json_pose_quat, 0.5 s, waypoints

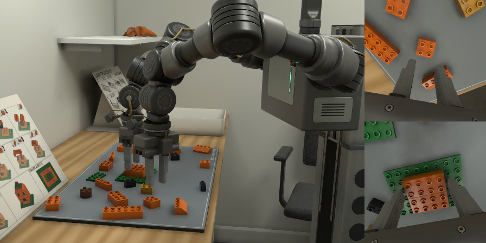R 597 -15 834, 0 0 -100, -39 -92 0, 67. L 550 250 866, 0 0 -100, -85 -53 0, 30. Base. Camera 668 1331 1242, -16 -97 -20, -99 16 2
{"right": {"position": [0.597, -0.015, 0.834], "rotation": [0.001, 0.980, -0.198, 0.001], "gripper": 0.067}, "left": {"position": [0.550, 0.250, 0.866], "rotation": [0.001, -0.874, 0.486, -0.001], "gripper": 0.030}, "base": [0.000, 0.000, 0.000]}

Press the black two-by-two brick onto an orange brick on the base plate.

{"right": {"position": [0.525, -0.092, 0.841], "rotation": [0.000, 0.996, -0.093, 0.000], "gripper": 0.027}}
